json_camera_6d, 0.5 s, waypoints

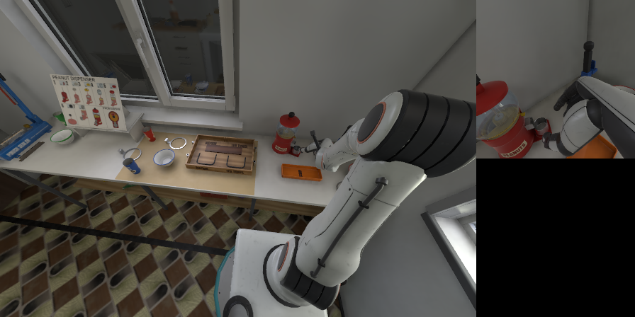R 390 -64 896, -29 -1 96, 90 -35 27, 37, tips 21 26 176, 22 107 178, 9 62 105, -14 57 94, -30 55 85. Base. Camera 1589, 0 -62 -79
{"arm": {"position": [0.390, -0.064, 0.896], "rotation": [-0.337, -0.935, -0.107, 0.897, -0.354, 0.266], "gripper": 0.037, "thumb": [0.021, 0.026, 0.176], "index": [0.022, 0.107, 0.178], "middle": [0.009, 0.062, 0.105], "ring": [-0.014, 0.057, 0.094], "little": [-0.030, 0.055, 0.085]}, "base": [0.000, 0.000, 0.000]}

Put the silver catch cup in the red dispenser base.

{"arm": {"position": [0.388, -0.070, 0.832], "rotation": [-0.338, -0.935, -0.105, 0.894, -0.354, 0.274], "gripper": 0.037, "thumb": [0.021, 0.027, 0.176], "index": [0.022, 0.107, 0.178], "middle": [0.009, 0.062, 0.104], "ring": [-0.014, 0.057, 0.094], "little": [-0.030, 0.056, 0.085]}, "base": [0.000, 0.000, 0.000]}
